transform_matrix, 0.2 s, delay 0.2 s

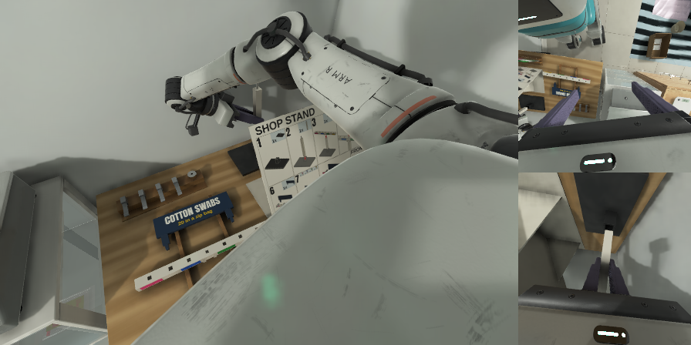R 538 -469 151, -23 -79 -57, 96 -28 0, 19. L 329 174 462, 0 0 -100, 0 100 0, 128. Base. Head -46 50. Camera 124 -55 574, 45 -46 -76, -72 -70 0
right matrix: 0.163 0.959 -0.230 0.538 0.546 -0.282 -0.789 -0.469 -0.822 0.003 -0.570 0.151; gripper: 0.019
left matrix: -1.000 0.000 0.000 0.329 0.000 1.000 0.000 0.174 0.000 0.000 -1.000 0.462; gripper: 0.128
base: 0.000 0.000 0.000
head: -0.797 0.867

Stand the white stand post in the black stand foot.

right matrix: 0.163 0.960 -0.230 0.538 0.546 -0.282 -0.789 -0.468 -0.821 0.003 -0.570 0.144; gripper: 0.000
